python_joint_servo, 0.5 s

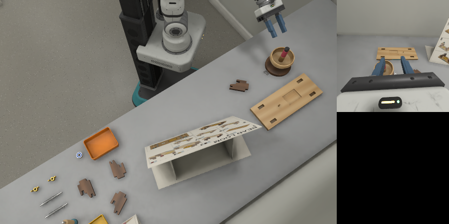R joints -20 -5 128 -78 51 -79, 522 -12 1091, 67 -57 -48, -58 -80 14, 44. Torso joints 391. Camera 422 -853 2078, -19 33 -93, 93 36 -6
arm.servo_j([-0.352, -0.094, 2.229, -1.354, 0.898, -1.375])
arm.gripper.move(0.044)
torso.move(0.391)

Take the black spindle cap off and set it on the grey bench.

arm.servo_j([-0.315, -0.126, 2.290, -1.337, 0.610, -1.378])
